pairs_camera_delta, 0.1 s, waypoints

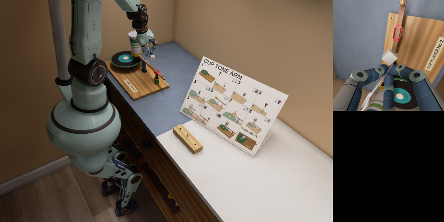R -92 -310 1356, 17 57 80, -96 28 1, 1, tips 0 -9 147, 7 5 147, -7 5 147. Base. Camera 1716, 3 -73 -69

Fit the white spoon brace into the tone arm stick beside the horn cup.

position x=-10 y=+5 z=-10 rotation rx=-3.4 ry=-6.7 rz=-11.9 grip=-1 thumb thumb_x=+0 thumb_y=+9 thumb_z=-4 index index_x=-5 index_y=-7 index_z=-4 middle middle_x=+3 middle_y=-6 middle_z=-3
